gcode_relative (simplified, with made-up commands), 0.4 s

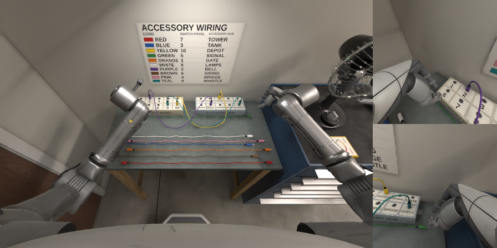R 676 -370 109, 12 32 -94, 96 -29 3, 5, tips 16 35 134, 17 66 136, 7 47 78, -11 43 71. L 671 263 122, 39 -22 -90, -47 -88 1, 4, tips 16 -36 134, 17 -65 136, 7 -47 81, -11 -44 71. Base. Head 0 54. Camera 127 -1 703, 58 0 -81, 0 -100 0

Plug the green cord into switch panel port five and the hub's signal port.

T1 G91 G1 X-0.2 Y-1.7 Z-42.4 A-4.1 B2.8 C13.2 S5.4
T1 M100 (middle) 0.8 0.0 1.1
T2 G91 G1 X-1.5 Y5.5 Z-52.4 A1.1 B1.3 C7.6 S4.2
